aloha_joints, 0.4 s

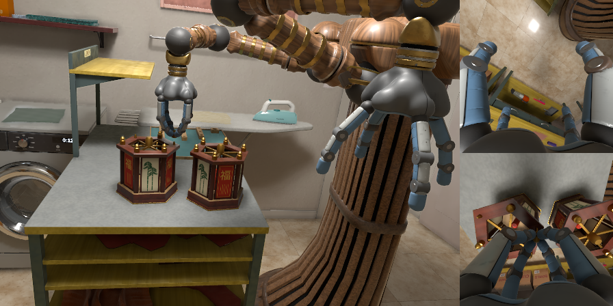R joints 11 99 -92 92 99 -87 -54, 634 116 218, 0 0 -100, -70 71 0, 11, tips 0 -15 178, 16 0 178, 0 15 178, -15 0 178. L joints 10 111 75 126 -115 -90 -49, 202 656 340, 0 0 -100, 0 -100 0, 195, tips 0 110 179, 110 0 179, 0 -110 179, -110 0 179. Torso joints 328. Base. Camera 511 1218 544, -6 -94 -33, -99 2 10
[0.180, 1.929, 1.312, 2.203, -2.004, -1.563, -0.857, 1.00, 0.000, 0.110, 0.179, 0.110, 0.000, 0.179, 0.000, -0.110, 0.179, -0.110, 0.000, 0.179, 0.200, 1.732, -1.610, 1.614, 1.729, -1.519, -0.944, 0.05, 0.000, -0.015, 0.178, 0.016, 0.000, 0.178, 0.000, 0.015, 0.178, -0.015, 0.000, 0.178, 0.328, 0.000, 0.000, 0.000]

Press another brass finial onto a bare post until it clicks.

[0.180, 1.929, 1.312, 2.203, -2.004, -1.563, -0.857, 1.00, 0.000, 0.110, 0.179, 0.110, 0.000, 0.179, 0.000, -0.110, 0.179, -0.110, 0.000, 0.179, 0.202, 1.714, -1.620, 1.621, 1.711, -1.509, -0.939, 0.00, 0.000, -0.008, 0.175, 0.007, -0.001, 0.174, 0.001, 0.006, 0.173, -0.008, 0.001, 0.174, 0.328, 0.000, 0.000, 0.000]
